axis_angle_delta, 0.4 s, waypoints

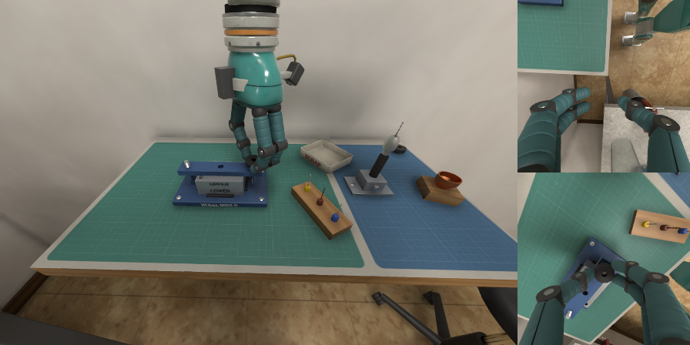R 430 8 74, -2 0 -100, -80 -61 1, 23, tips 0 -21 146, 12 19 147, -12 19 147. L 296 308 131, 0 0 -100, -100 3 0, 38, tips 0 28 145, 12 -27 147, -12 -27 147. Base. Head 0 40. Camera 193 0 240, 76 0 -64, 0 -100 0

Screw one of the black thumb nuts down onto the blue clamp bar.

right position: 0.1 -0.1 0.0; rotation: -0.02 0.01 -1.00 51.7; gripper: 0.5; thumb: 0.0 1.3 -0.5; index: 0.0 -0.7 -0.3; middle: 0.0 -0.8 -0.3
left position: 0.0 0.0 0.0; gripper: 3.8; thumb: 0.0 0.0 0.0; index: 0.0 0.0 0.0; middle: 0.0 0.0 0.0
base: 0.0 0.0 0.0
